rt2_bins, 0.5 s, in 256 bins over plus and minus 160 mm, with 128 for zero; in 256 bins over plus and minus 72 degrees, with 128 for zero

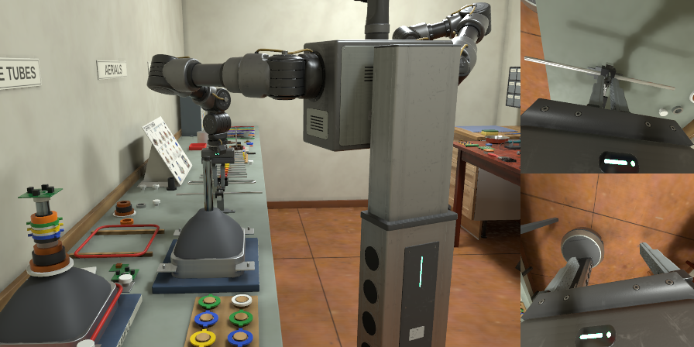R 398 -357 313, 0 -1 -100, 11 -99 1, 110. L 479 325 117, 0 0 -100, 35 94 0, 12. Base. Camera -1028 754 516, 91 -35 -23, -36 -93 -2

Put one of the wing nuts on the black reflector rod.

0 128 128 128 128 128 128 0 128 128 124 128 128 128 255 128 128 128
